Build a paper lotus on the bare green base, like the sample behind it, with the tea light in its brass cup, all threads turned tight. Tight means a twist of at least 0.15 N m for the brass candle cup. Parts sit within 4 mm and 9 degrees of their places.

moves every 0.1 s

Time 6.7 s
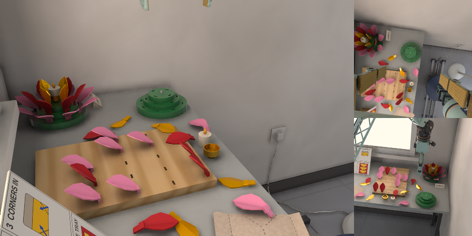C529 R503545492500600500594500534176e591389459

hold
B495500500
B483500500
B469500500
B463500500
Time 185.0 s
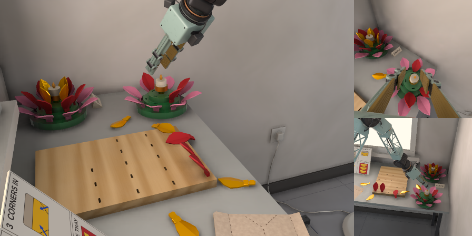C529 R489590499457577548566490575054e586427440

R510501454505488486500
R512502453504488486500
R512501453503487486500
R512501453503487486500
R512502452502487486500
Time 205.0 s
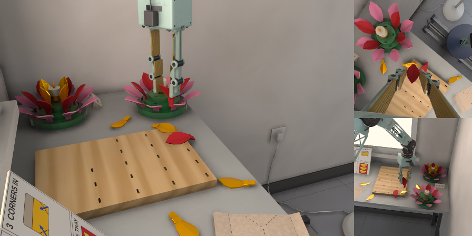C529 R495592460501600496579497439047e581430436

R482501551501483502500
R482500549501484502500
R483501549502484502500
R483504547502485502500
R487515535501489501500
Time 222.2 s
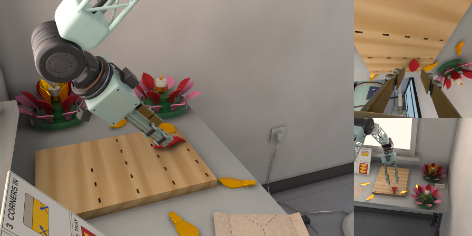C529 R491610428549574547458473586058e540471396

R499501502495500498500
R497503505491500496500
R496503507488500494500
R496504507486500493500
R498506507487500494500
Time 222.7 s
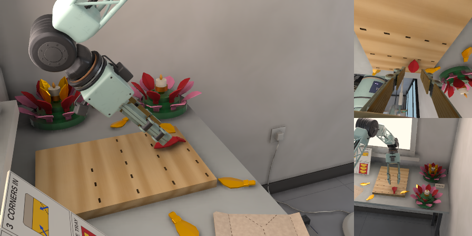C529 R490611430555576534456492589058e537475404

R505514508492500497500
R512519508497501499500
R512515506
R508510504
R504504502
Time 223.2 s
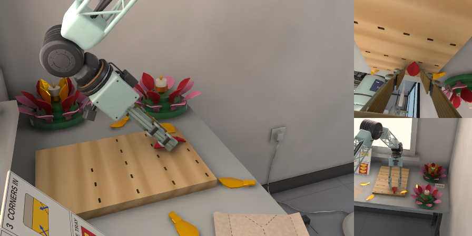C529 R494619434558576528456500590058e535477409

hold
hold
R500500499500500500489
hold
R500500500
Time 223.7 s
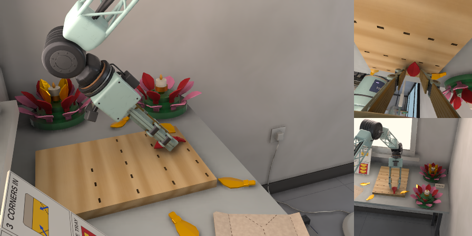C529 R494619434558577528456500590047e535477409

hold
R500499500
R500496500
R500491500
R500484500
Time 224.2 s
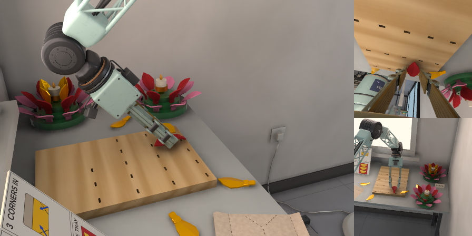C529 R494616434558577528456500590047e536476409

R500479500
R500481500
R500487500
R500494500
hold
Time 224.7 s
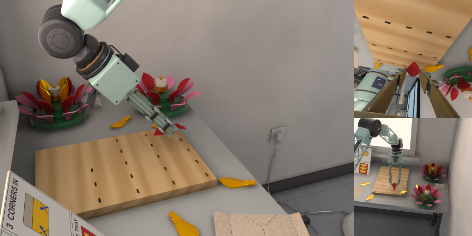C529 R494609434557577528456500590047e539471409

hold
hold
R500493502501501501500
R500485504502502502500
R500472507503504503500
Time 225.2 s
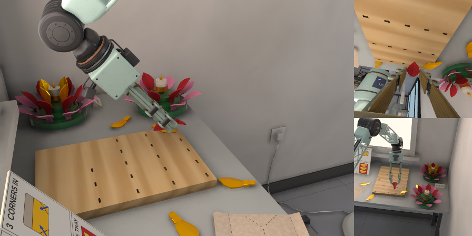C529 R494604435557577528458497591047e540469410

R500463510505506504500
R501456515507509505500
R500457518508511507500
R500467521509512508500
R501478521510512508500
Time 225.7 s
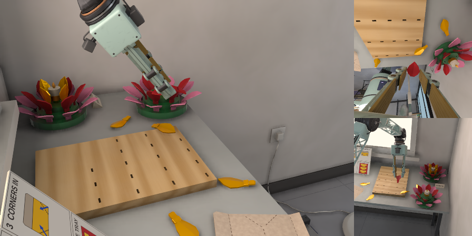C529 R494585443552580529475482595047e551455414

R499490521510513507500
R500496521509513507500
R500500523509513508500
R501500522509513508500
R500500521509513509500
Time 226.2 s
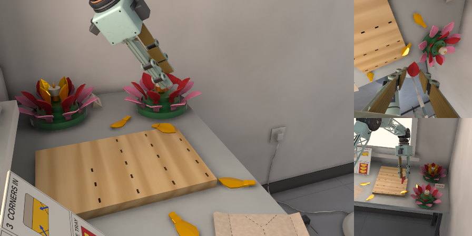C529 R494582456547583530507463593047e555451420

R500500522508512509500
R500499522508512509500
R500500522508513509500
R500500521508513509500
R500500522508513509500
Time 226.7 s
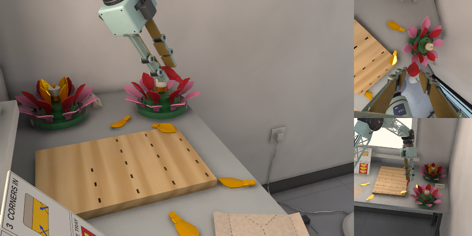C529 R494582469540586531537454581047e559447426

R500500521507513509500
R501500522507514509500
R500500522507514510500
R499500521507513510500
R500499522506513509500
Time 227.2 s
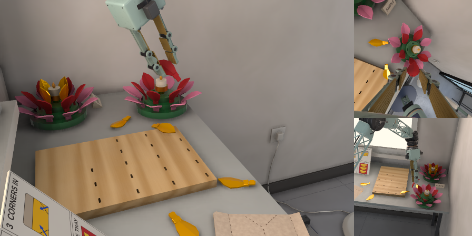C529 R494582481533589532565454561047e563444432

R500499522506514509500
R501500522506514510500
R501500521506513510500
R500500522506514510500
R500500522505514509500
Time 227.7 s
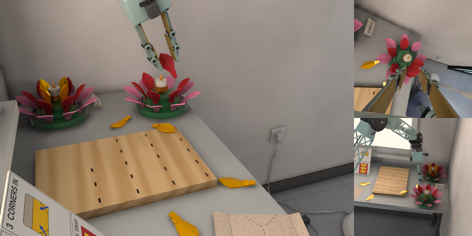C529 R494582493526591533586462535047e567442438

R500499522505514509500
R500500521505514510500
R500500522505514510500
R500499522505514510500
R500499521504514510500
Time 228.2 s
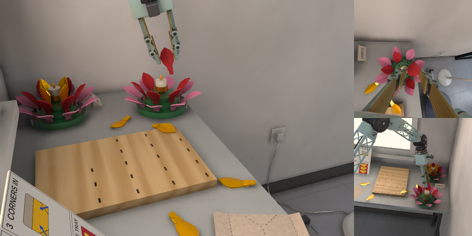C529 R494582505519592534597477506047e571440443

R501500521504514510500
R500501522504514510500
R500503522504514509500
R500514521503514509500
R499529518503513509500
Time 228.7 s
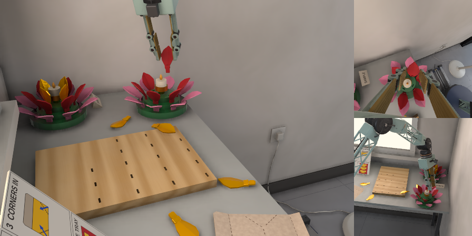C529 R494586517513593535597495478047e573440450

R500539515502510507500
R500538509502506505500
R500531504501503503500
R500519501
R501508500
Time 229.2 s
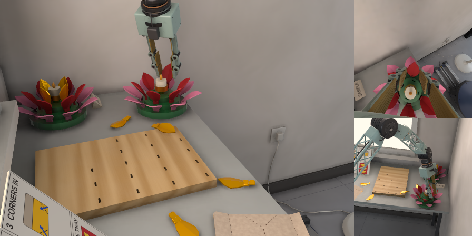C529 R494602520510593536595501469047e568447455

hold
hold
hold
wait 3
R500503500
R499505500
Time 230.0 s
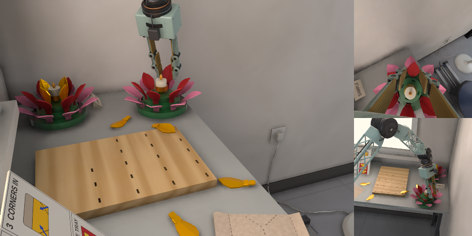C529 R494603520510593536595502470047e567447455

R499506500
R500505500
R500506500
R500507500
R500507500
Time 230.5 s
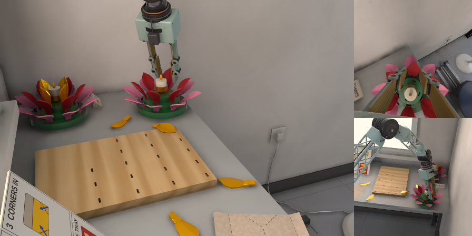C529 R494606520510593536595501470047e566449455

R500506500
R500504500
R500502500
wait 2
R500500500500500500507
hold
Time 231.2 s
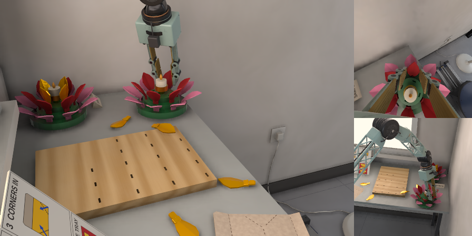C529 R494608520510593536595502470047e565450456

hold
hold
hold
hold
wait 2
R500494498
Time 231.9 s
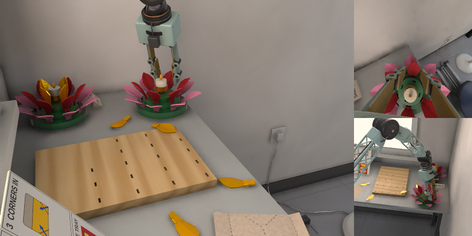C529 R494608520510593536595501470054e565450456

R499486495500500500497
R498473490
R497465487500499500476
R501460484499497498500
R505463482497494496486
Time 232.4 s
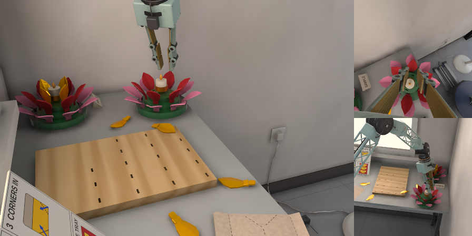C529 R493591513509593535596500473028e571441450

R511476474496490494500
R516490465494487492500
R517499460493485491500
R518501460493485491500
R518501460493485492500
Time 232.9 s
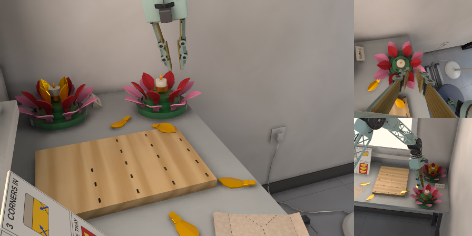C529 R502587494513595530599486500028e578433441

R517501460492485492500
R518500461492485492500
R517501460491486492500
R518500460491486493500
R518502459491485493500
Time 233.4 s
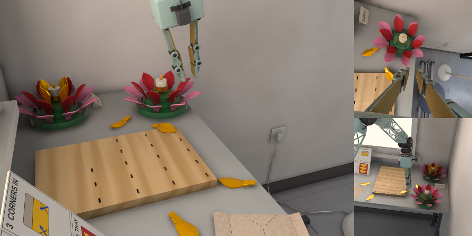C529 R512587472518596522592476531028e583428432

R518501460491485493500
R517501460491485493500
R518501460490485493500
R518500460490485494500
R517500461490485494500
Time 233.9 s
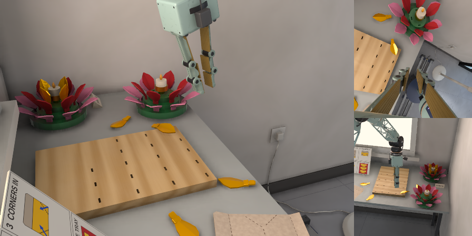C529 R522587450522596515575473560028e587424424

R517500460490485494500
R517502460490485495500
R518501460490485495500
R518500460490485495500
R518501459489485496500
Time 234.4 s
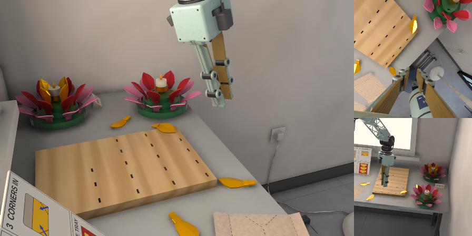C529 R532587429527596508551479583028e590421416

R518502460489485496500
R517505460489485496500
R516515461489485496500
R516525464489486497500
R513538471491489497500
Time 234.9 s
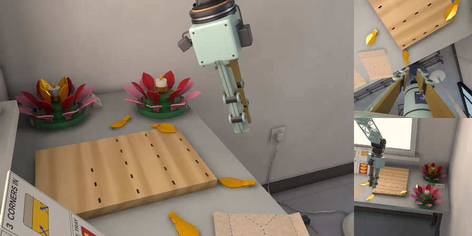C529 R541595408532595500525492597028e589421409

R511546478492491498500
R506548484493494499500
R505543489495496500500
R503532493497497500500
R502520495498498501500
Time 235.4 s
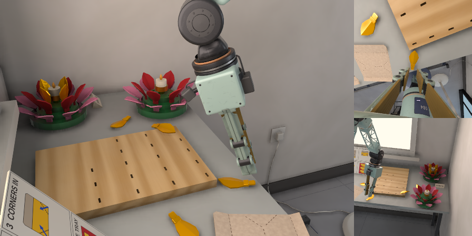C529 R544616401535594496515498599028e572433406

R501508498
R500502500499500501500
hold
hold
hold
hold
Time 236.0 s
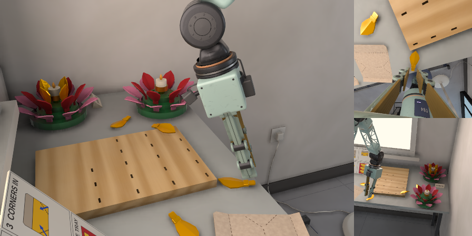C529 R544618401534594495514500599028e571434406

hold
R502504499
R503509499
R505514499
R506516499
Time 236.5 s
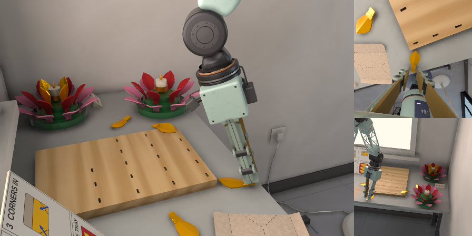C529 R546622401534594495514500599028e569436406

R505514499
R503509499
R502504500
hold
R500500500
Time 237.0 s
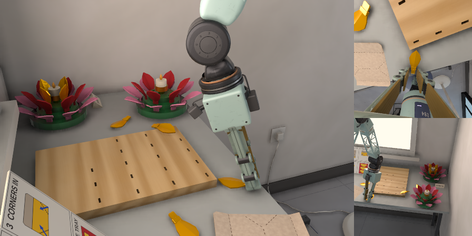C529 R547626400534594495514500599028e567438405

R500500500500500500490
hold
hold
hold
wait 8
R500496500
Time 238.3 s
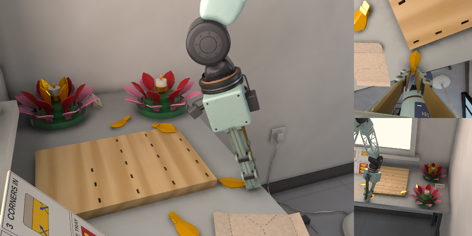C529 R547626400534594495514500599018e567438406

R500491500
R500483500
R500479500
R500482500
R500488500
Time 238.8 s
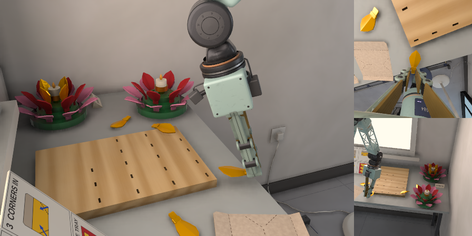C529 R547617400533594495514500599018e573433406

R500494500
hold
R500501500
hold
hold
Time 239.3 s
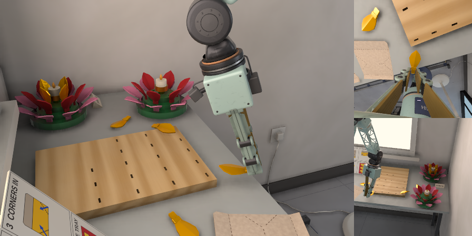C529 R547616400534594495514500599018e574432406

R496501497501502501500
R490501494502505501500
R482502489503509502500
R475503485504513504500
R470503481505516505500
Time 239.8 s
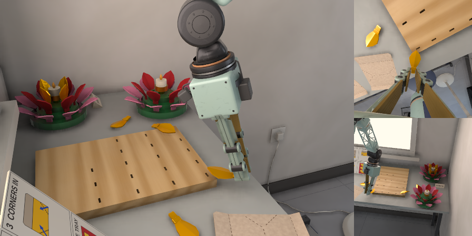C529 R538617395529595496530495595018e572433403

R469503480505517505500
R468504480504517505500
R468504480504517506500
R468504481503517506500
R467503480503518506500
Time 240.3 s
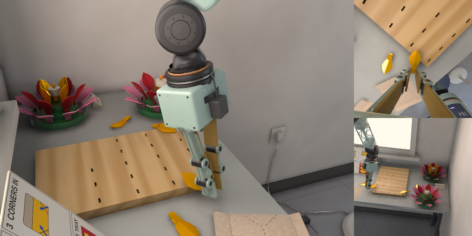C529 R521619384520598496560491580018e569437395

R467503480503518506500
R468503480502518506500
R468504480501517507500
R467504480501517507500
R468503480501518506500
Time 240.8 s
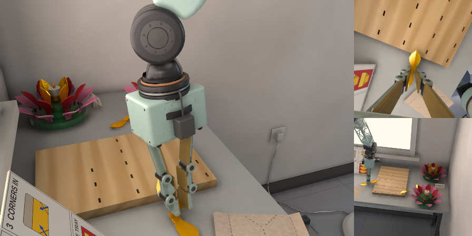C529 R505621373511599496582493557018e565442389

R468504480501518506500
R472507483501515506500
R478509487500512505500
R488511493
R496512498499502502500
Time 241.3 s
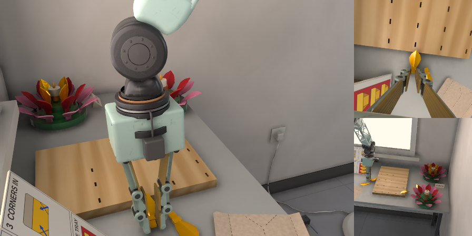C529 R492626365503600496594498535018e560447383

R500508500
hold
hold
hold
R500500500500500501512
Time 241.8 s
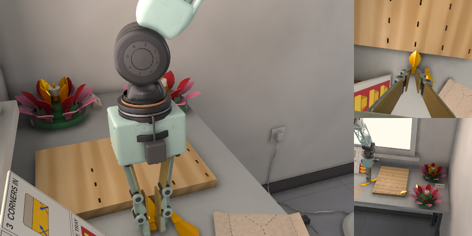C529 R492627365502600496594500535018e559448383

hold
hold
hold
hold
hold
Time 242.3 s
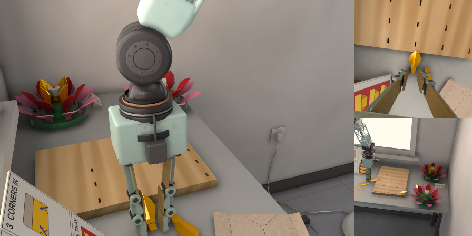C529 R492627365501600496594500535030e560448383

R500494501
R500487502499500499503
R498483506496500498500
R496485510491500496507
R495490514487500495500
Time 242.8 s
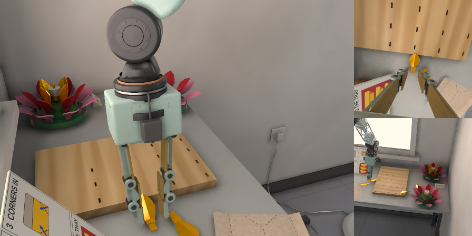C529 R491620367504599490594499535037e561445389

R494495516484500494504
R493499517482500493500
R493499518481500493504
R493498517481500494500
R494498517481500494504
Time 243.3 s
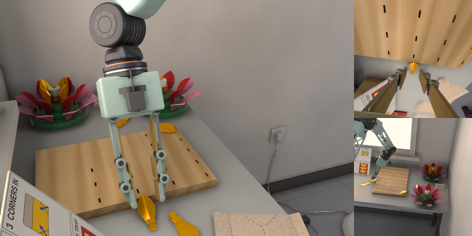C529 R487618377517589458593499536047e552453409

R494499516483500494500
R494500515484500494500
R496500511488500496500
R497500507492500498500
R499499502496501499500
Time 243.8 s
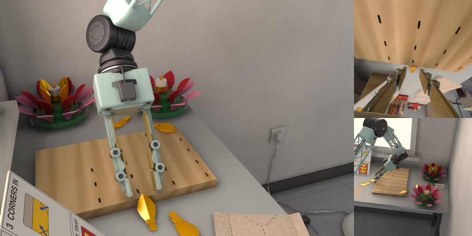C529 R485617383523577440593500536049e544465424

hold
hold
hold
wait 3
R502504498
R503508495
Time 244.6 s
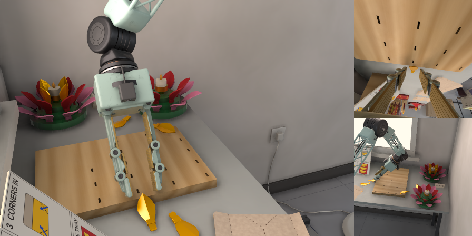C529 R485618383523577440594500535049e544465424

R504512491
R504514489
R503512491
R502508494
R501503498
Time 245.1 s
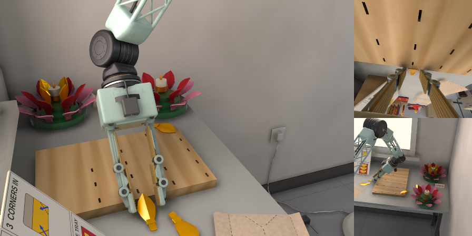C529 R487624378523576440593500536049e542468422

hold
hold
R500500500500500500490
hold
hold
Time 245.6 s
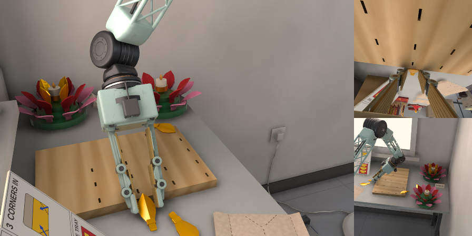C529 R487624378523577440593500535040e542468422

hold
R500498500
R500494500
R500487500
R500480500
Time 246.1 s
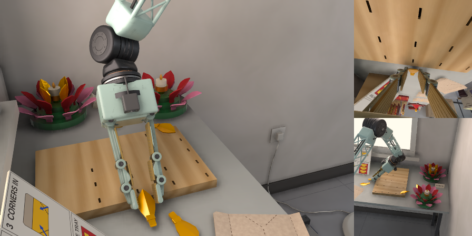C529 R487620378523577440594500535039e543466421

R500479500
R500485500
R500491500
hold
hold
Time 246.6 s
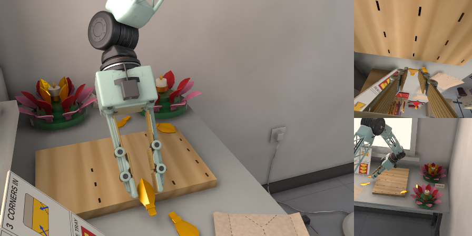C529 R487614378523577440594500535039e546461421

hold
hold
R500493502501500499500
R500485504502500499500
R500472507503501499500
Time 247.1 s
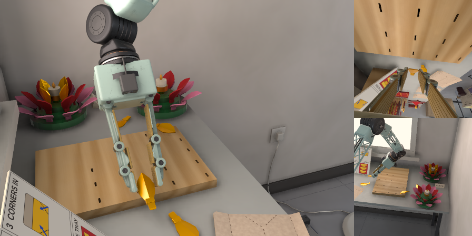C529 R487610380524578441594498535039e547460421

R500461510505502498500
R500453516507502497500
R499454522509502496500
R498463531512504494500
R498473538515505493500
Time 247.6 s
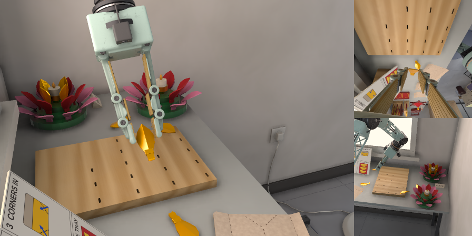C529 R486587392525585454595487527039e559446421

R498486542516506493500
R498495543516506493500
R498500544517506494500
R498501544518506495500
R499500544518506495500
